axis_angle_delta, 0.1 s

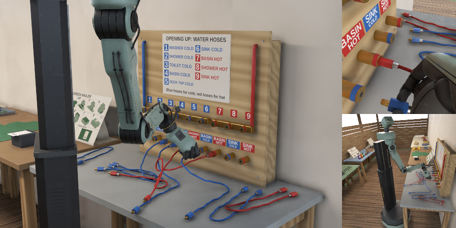R 464 449 102, 30 46 -84, 51 -82 -27, 5, tips 21 37 130, 25 68 130, 9 54 76, -14 51 68. Base. Camera -115 -1353 683, 26 95 -20, 96 -26 -1

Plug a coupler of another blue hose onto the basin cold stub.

position: 1.8 1.5 -0.5; rotation: 0.02 0.12 -0.99 3.8; gripper: 0.0; thumb: 0.5 2.4 -1.5; index: 0.5 -2.2 -1.4; middle: 0.0 0.0 0.0; ring: 0.0 -0.1 0.0
base: 0.0 0.0 0.0
